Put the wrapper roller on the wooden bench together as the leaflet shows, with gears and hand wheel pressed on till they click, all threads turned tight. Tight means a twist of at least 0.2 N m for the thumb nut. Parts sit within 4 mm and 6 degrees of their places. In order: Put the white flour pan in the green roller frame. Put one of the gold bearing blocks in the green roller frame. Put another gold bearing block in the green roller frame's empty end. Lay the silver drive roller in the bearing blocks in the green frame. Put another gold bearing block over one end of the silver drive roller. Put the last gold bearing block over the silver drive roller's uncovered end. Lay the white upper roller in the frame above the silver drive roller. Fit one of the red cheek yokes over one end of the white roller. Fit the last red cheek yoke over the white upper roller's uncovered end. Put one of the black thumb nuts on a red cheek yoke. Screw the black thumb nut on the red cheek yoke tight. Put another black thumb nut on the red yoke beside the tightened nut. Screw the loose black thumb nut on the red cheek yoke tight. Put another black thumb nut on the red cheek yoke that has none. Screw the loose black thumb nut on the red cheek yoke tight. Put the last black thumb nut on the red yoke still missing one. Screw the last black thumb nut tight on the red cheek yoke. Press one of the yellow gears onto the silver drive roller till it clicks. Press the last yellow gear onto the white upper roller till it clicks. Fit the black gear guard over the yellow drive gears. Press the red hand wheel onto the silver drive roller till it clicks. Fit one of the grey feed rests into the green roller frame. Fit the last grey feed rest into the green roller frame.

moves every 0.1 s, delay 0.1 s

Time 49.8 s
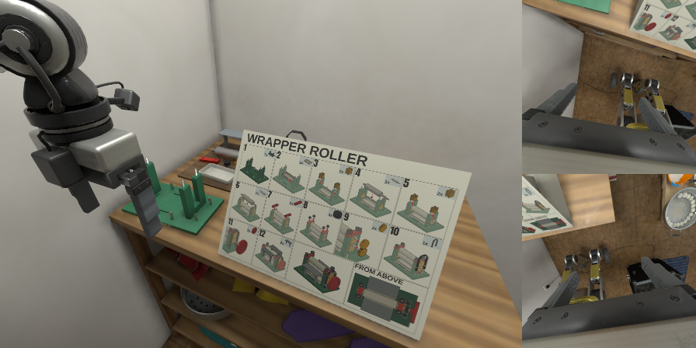C533 R591548259500600500592500462110e612494190 L451557308500600500592500462110e386507277 E523533

hold
R500497500 L500497500
R500491500e500491500 L500491500e500491500
R500483500e500482500 L500483500e500483500
R500477500e500478500 L500477500e500478500
R500475500e499478500 L500475500e501477499
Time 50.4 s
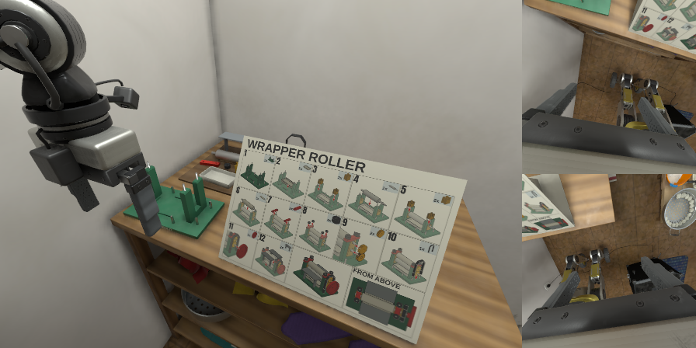C533 R591547259500600500592500462110e612493190 L451556308500600500592500462110e386506277 E523533

R500477500e499479500 L500478500e500478499
R500479500e500480500 L500479500e500480500
R500480500e500480500 L500480500e500480500
R500481500e500480500 L500481500e500480500
R500486500e501482500 L500485500e499483501
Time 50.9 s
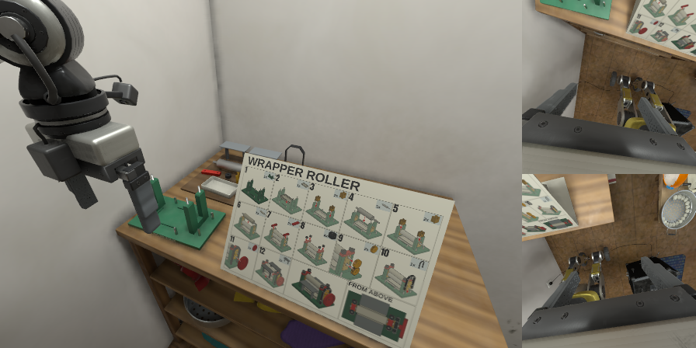C533 R591546259500600500592500462110e612493190 L451555308500600500592500462110e386506276 E523533

R500493500e502488500 Le499490502
L500499500
hold
hold
hold
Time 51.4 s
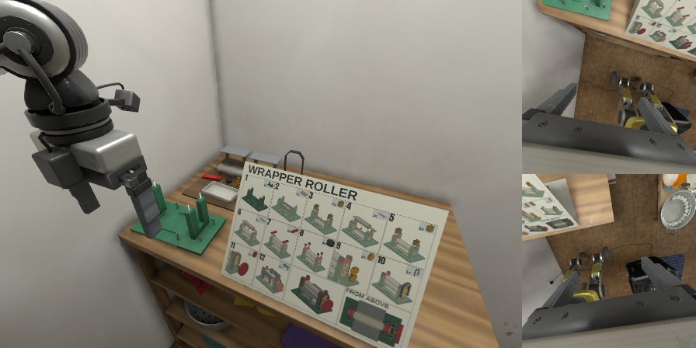C533 R591548259500600500592500462110e612494190 L451557308500600500592500462110e386507277 E523533

hold
B500500505
B500500514
B500500524
B500500535
L499500500 B500500545
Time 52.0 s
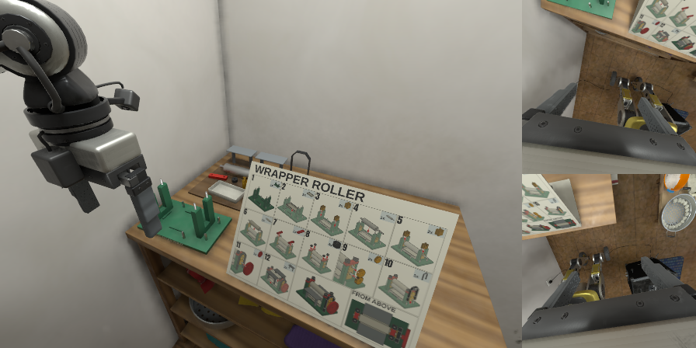C533 R591548259500600500592500462110e613494192 L451557308500600500592500462110e385507275 E523533

R499500501 B500500553
B500500560
B500500567
L500500499 B500500573
R500500500 B500500576
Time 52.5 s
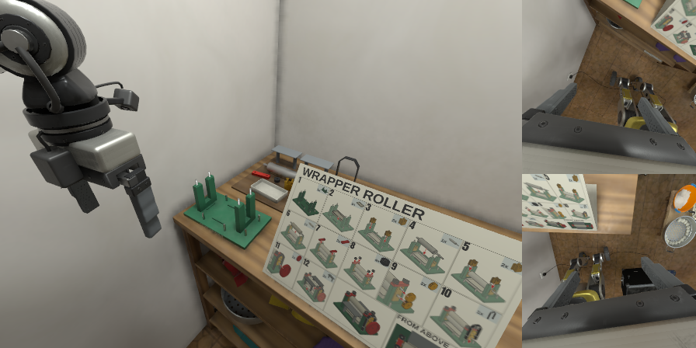C533 R591548260500600500592500462110e613493194 L451557308500600500592500462110e384507274 E523533

B500500578
B500500579
B500500579
B500500577
B500500574
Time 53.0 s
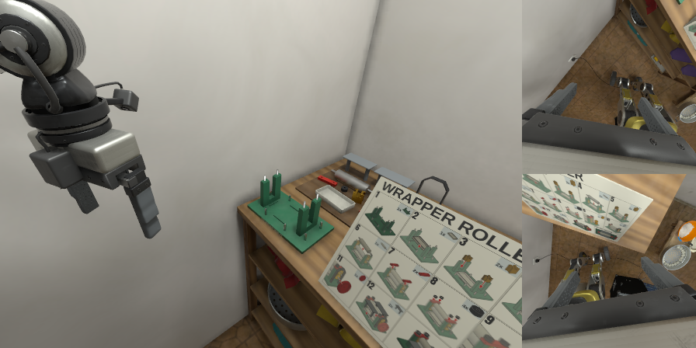C533 R591548260500600500592500462110e613493194 L451557308500600500592500462110e384507274 E523533

B500500569
B500500563
B500500555
B500500547
B500500538
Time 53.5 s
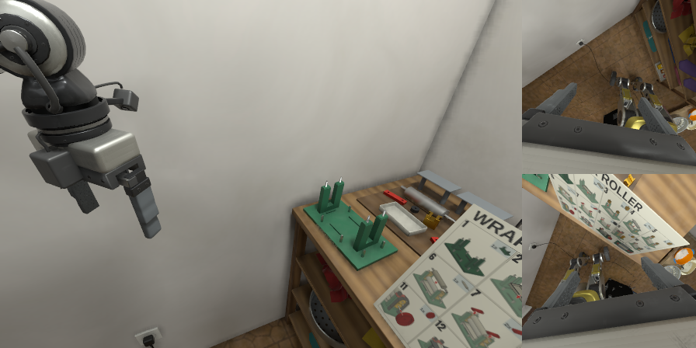C533 R591548260500600500592500462110e613493192 L451557308500600500592500462110e385507275 E523533

B500500528
R501500499 B500500517
L501500501
hold
hold
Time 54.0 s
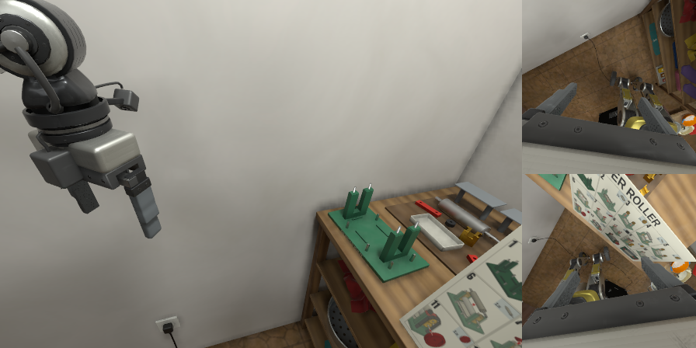C533 R591548259500600500592500462110e612493190 L451557308500600500592500462110e386507277 E523533

hold
hold
B503500503
B513500511
B528501524
B542501535
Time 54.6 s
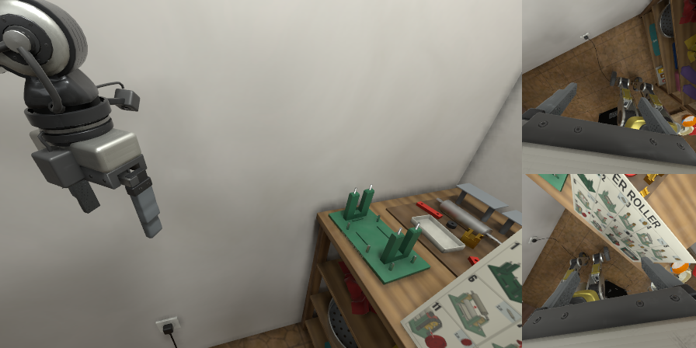C533 R591548259500600500592500462110e614494195 L451557308500600501592500462110e386507278 E523533

B552502544
R500501502 B558502549
L499500500 B560503552
B558503550
B553503546
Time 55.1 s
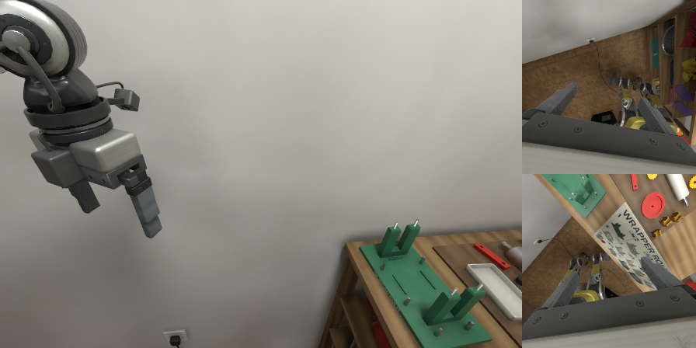C533 R591548259500600500592500462110e614493195 L451557308500600500592500462110e386507278 E523533

B544502538
B532501528
B517500515
R500499497 L500499498
hold
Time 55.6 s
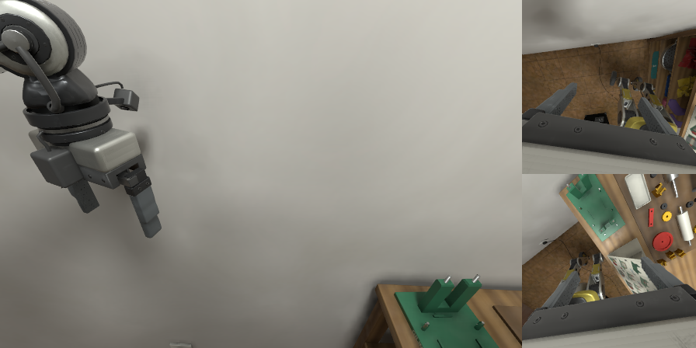C534 R591548259500600499592500462110e612493190 L451557308500600500592500462110e386507276 E523533

hold
hold
hold
hold
hold
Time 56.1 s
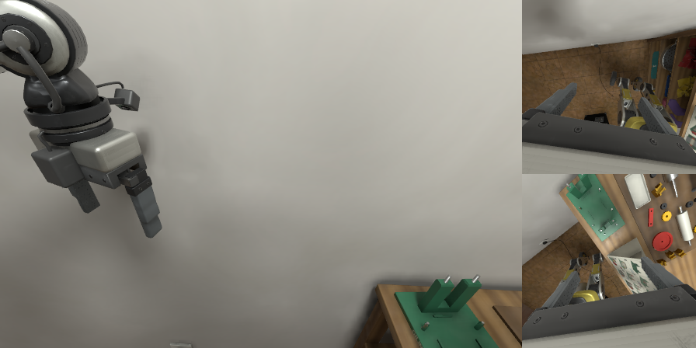C533 R591548259500600500592500462110e612494190 L451557308500600500592500462110e386507277 E523533

E494502
E474507
E444516
E410526
E381534
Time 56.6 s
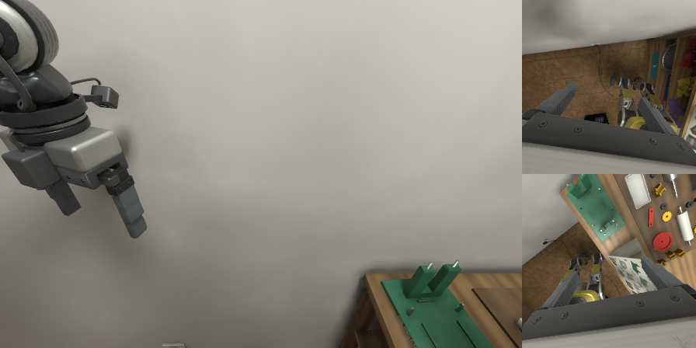C536 R586547272500600500597500475110e616493206 L440556301500600500597500475110e380506261 E515535

E363539
E357541
E364539
E383533
E413524
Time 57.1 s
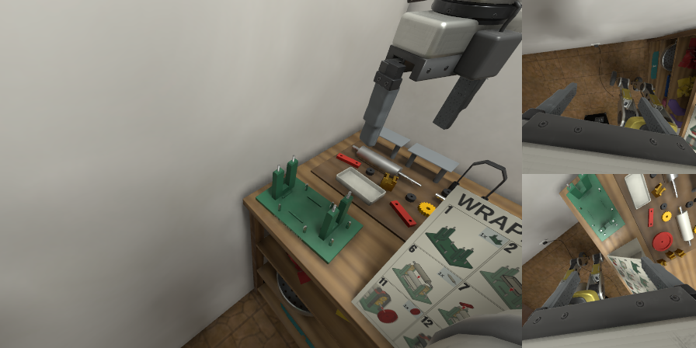C546 R542543316500600500592500538110e606489283 L408552252500600500592500538110e385502184 E478546

E449514
hold
hold
hold
hold
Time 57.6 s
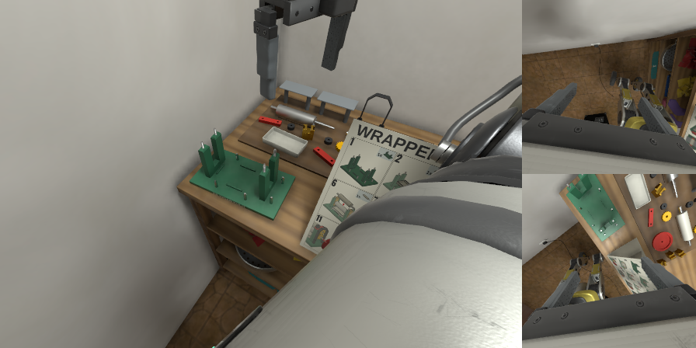C551 R514541326500600500577500564110e585487313 L406550224500600500577500564110e404500152 E460551

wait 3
R501500501
R502500502500501501500
R503500504499502502500
R504501506499503503500e507506498
R505502508499505504500e510507496
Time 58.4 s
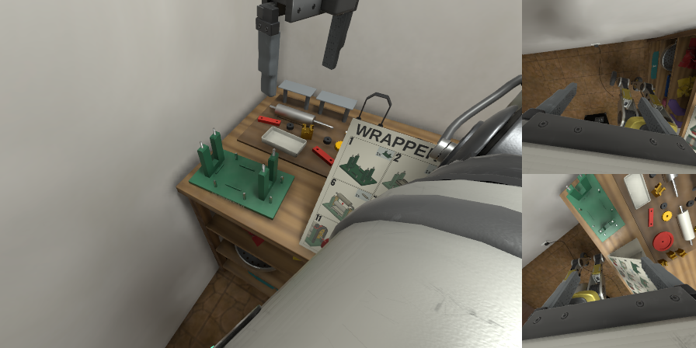C551 R515541327498600499578502563110e586489313 L406550224500600500576500565110e404500152 E460551

R506502509498505505500e512511497
R507503510497505506500e513515498
R508505512497506507500e514519498
R507507512497506507500e514521499
R506509511496506508500e513524500
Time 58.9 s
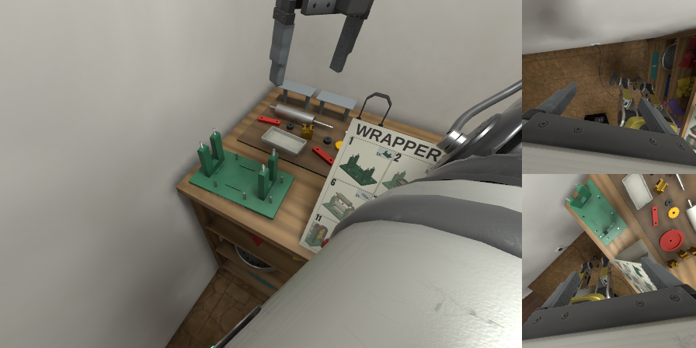C551 R519544333485599495583515553110e594498312 L406550224500600500576500564110e404500152 E460551

R504511511495505508500e512527502
R501514511495504509500e509530504
R498516510495503509500e507531505
R494517509494502508500e503531508
R490519507494500508500e498532511
